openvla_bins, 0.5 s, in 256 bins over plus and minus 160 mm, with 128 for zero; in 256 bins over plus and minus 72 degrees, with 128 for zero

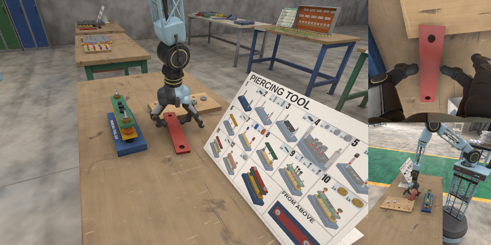R -41 6 805, -3 78 62, 96 -15 23, 49, tips 0 -37 159, 30 105 171, 0 35 162, -30 105 171. Base. Camera 471, 1 -84 -54

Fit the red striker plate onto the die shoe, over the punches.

133 150 122 128 128 128 95 128 128 128 128 134 124 128 128 128 128 135 122 128 128 128
